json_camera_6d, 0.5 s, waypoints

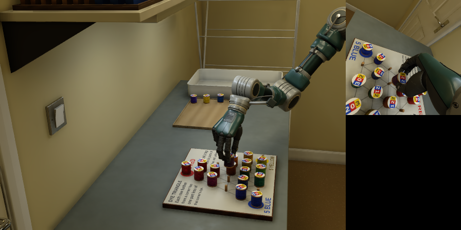R 178 126 1290, 0 94 33, -63 26 -73, 24, tips 15 27 125, 24 66 126, 7 67 125, -10 43 56, -22 42 51. Base. Camera 708, -4 -93 -37
{"arm": {"position": [0.178, 0.126, 1.290], "rotation": [0.778, 0.209, -0.592, -0.628, 0.259, -0.734], "gripper": 0.024, "thumb": [0.015, 0.027, 0.125], "index": [0.024, 0.066, 0.126], "middle": [0.007, 0.067, 0.125], "ring": [-0.010, 0.043, 0.056], "little": [-0.022, 0.042, 0.051]}, "base": [0.000, 0.000, 0.000]}

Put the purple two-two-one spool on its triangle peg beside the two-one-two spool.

{"arm": {"position": [0.179, 0.168, 1.305], "rotation": [0.778, 0.209, -0.592, -0.628, 0.259, -0.734], "gripper": 0.010, "thumb": [0.017, 0.042, 0.120], "index": [0.023, 0.059, 0.124], "middle": [0.006, 0.060, 0.123], "ring": [-0.010, 0.043, 0.055], "little": [-0.021, 0.041, 0.051]}, "base": [0.000, 0.000, 0.000]}
